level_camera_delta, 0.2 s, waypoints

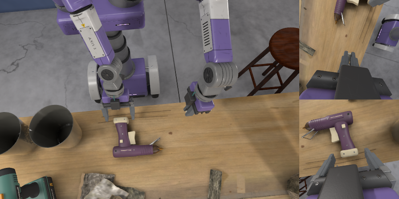R -142 807 248, 3 88 -47, -100 0 -6, 94. L 121 717 239, -23 96 -14, -20 9 98, 10. Camera 864, -3 93 37, 100 3 0

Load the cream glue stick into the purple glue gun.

R500521489500500500500 L500500500500500500491
